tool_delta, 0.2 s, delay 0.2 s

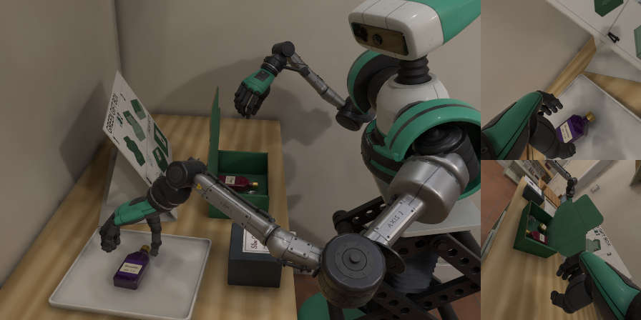R 53 528 1252, -27 96 1, -52 -14 -84, 30, tips 15 25 124, 21 69 125, 4 70 125, -12 70 122, -28 72 109. L -197 600 694, -8 99 -11, 97 6 -22, 70, tips 14 -4 124, 21 -89 126, 4 -89 126, -13 -90 122, -28 -91 109. Base. Camera 671, 2 49 87, 100 -4 0

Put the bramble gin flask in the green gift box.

R500500500500500500501t500500500i500500500m500500500r500500500l500500500 L505503542500500500483t501490500i500510500m500510500r500511500l500510501 B500500500
